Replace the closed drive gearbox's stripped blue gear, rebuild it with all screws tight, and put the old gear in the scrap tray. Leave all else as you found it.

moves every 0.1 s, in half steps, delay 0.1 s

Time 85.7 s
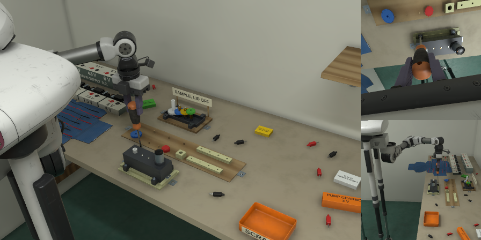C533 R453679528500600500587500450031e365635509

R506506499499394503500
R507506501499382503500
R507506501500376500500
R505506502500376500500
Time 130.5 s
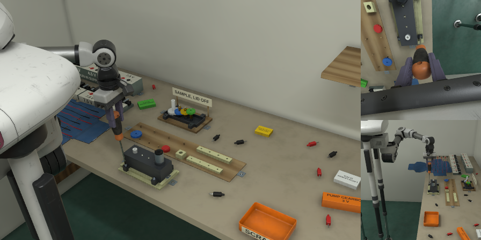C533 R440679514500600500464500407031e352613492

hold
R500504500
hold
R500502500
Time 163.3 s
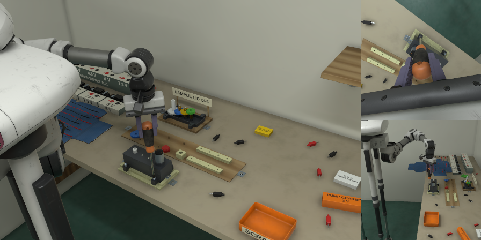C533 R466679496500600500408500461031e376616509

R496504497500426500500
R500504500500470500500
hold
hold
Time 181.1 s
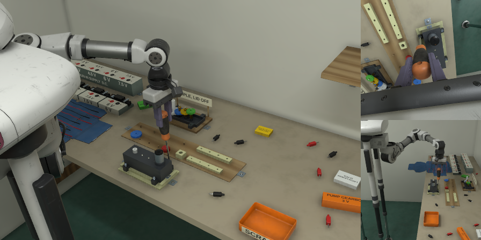C533 R478680512500600500437500423031e387616513

R504482505500600500500
R506484504499622498500
R505496502499622498500
R507502501501622497500e507544514
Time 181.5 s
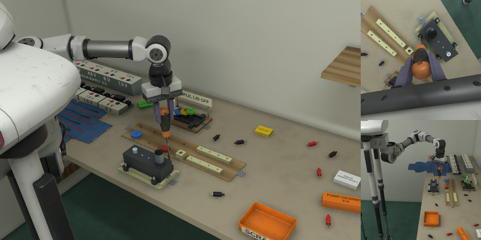C533 R478677512500600500402500480031e388622515

R506502499501622497500
R505500497500624500500
R505500497502624499500
R506500495501624497500
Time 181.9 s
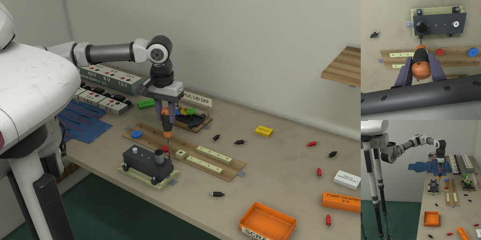C533 R480678512500600500416500555031e389628517

R504500494499622498500
R501500493500622500500
R499500494500624500500e500498500
R499498494499624498500
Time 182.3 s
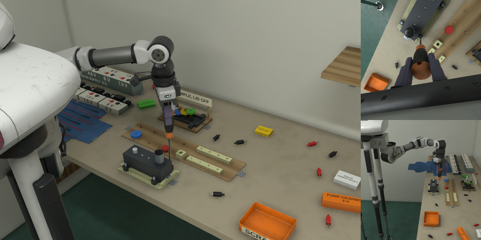C533 R480678511500600500490500599031e391634518

R497498495499622498500
R497500495499624498500e495494498
R496500495502624499500
R494498496502622499500
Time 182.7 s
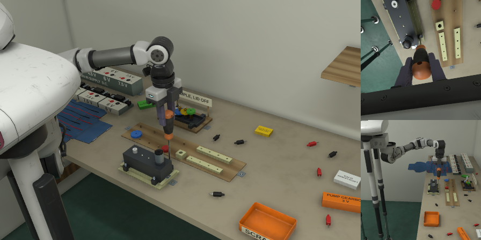C533 R480678510500600500572500570031e390634518

R494500496499624498500e495498498
R494502501500624500500e492490497
R494502501500624500500
R494504501499624498500e495500498
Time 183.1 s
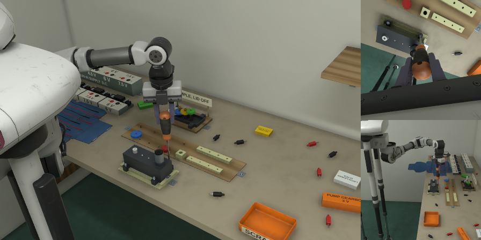C533 R479678509500600500599500487031e389633518

R495506504499614498500e489492496
R497506504
R500508500500504500500
R503510496501452502500
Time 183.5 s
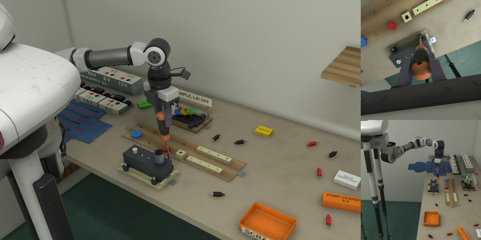C533 R478679510500600500566500425031e388634518

R503508496501418502500
R505506497500394500500
R506506499498382501500
R507506501498376501500
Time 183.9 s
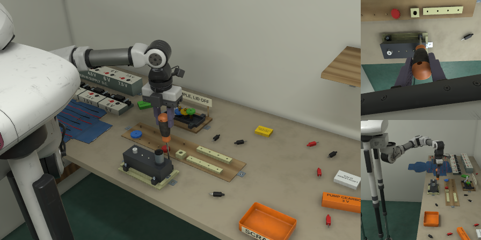C533 R479680509500600500597500477031e388628517

R507506501499376503500
R505506502501376502500e505484497
R504506505500374500500
R503506505498374501500
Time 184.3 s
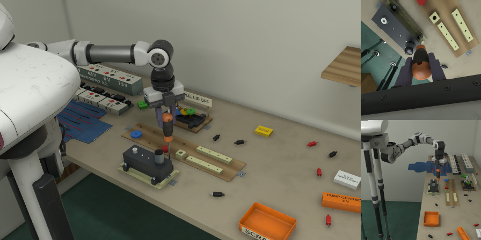C533 R480680509500600500585500552031e389624516

R503506505498376501500
R503506505499376503500
R501506506499376503500e502496499
R498506505499376503500
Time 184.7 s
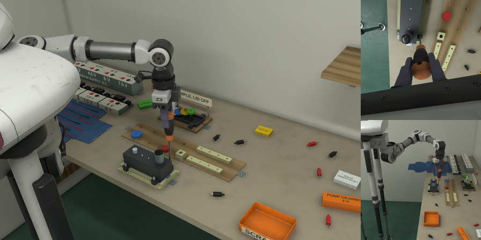C533 R480680511500600500501500600031e390618514

R496506506498374501500e498506501
R495506504500374500500e494506501
R495506503499376503500e496504500
R495506503498376501500e494506501
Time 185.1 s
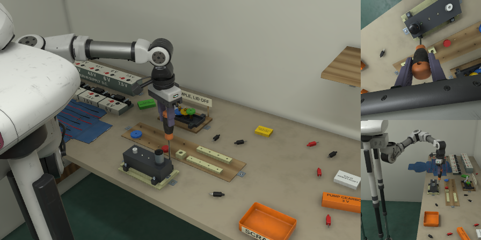C533 R480680512500600500430500571031e389618514

R494506501498376501500e492498497
R495506498498376501500e494494496
R495506498499374503500e495512503
R495504498499374503500e495508503
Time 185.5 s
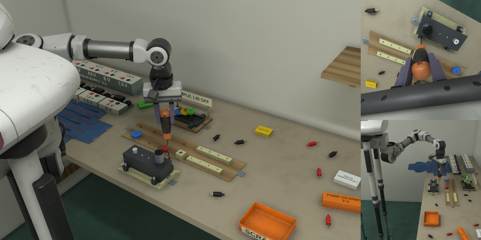C533 R478680512500600500402500479031e387618513

R496504495498384501500
R496504497500426500500
R499504498500470500500
hold
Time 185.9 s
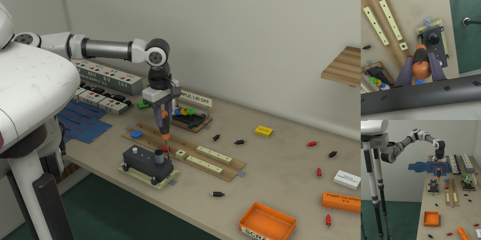C533 R478680512500600500435500424031e387615512

hold
R503492501500550500500
R504482503499600498500
R506486504499622498500
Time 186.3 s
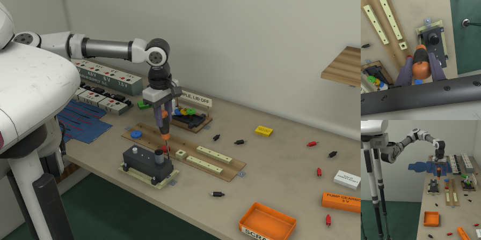C533 R478679512500600500428500431031e387616513

R506496504501622497500e507542514
R507502501502624499500
R506500499502624499500
R505500497499624498500
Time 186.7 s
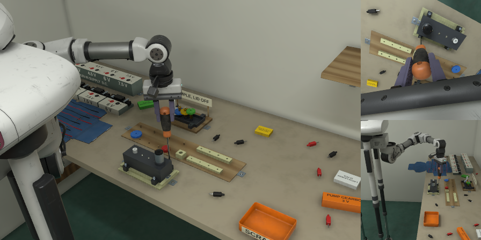C533 R479678512500600500401500513031e388624516

R505500497499622498500
R505500496499622498500
R504500494501624497500
R501500493501624497500e508536507
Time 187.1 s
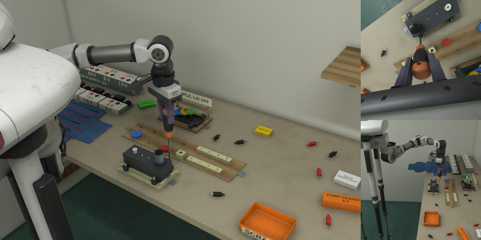C533 R480678512500600500448500585031e390630518

R501500493500624500500e504508503
R499500494500622500500e502492499
R497498495502622499500
R496500495499624498500e495496498
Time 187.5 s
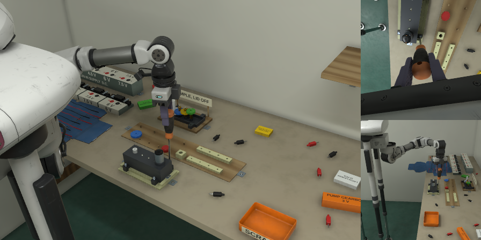C533 R480678510500600500534500594031e391633518

R496500495499624498500e496492497
R494500496499622498500
R494500496502624499500e497502499
R494502501502624499500e492492497
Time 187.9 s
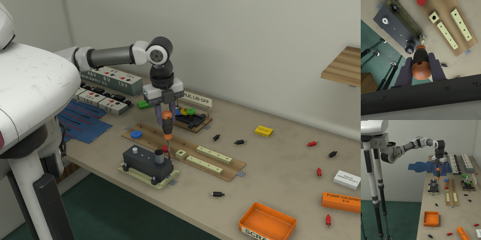C533 R479678509500600500598500521031e389634518

R494502501500624500500
R494502501499622498500e497504499
R495506503499614498500e494492496
R496508502
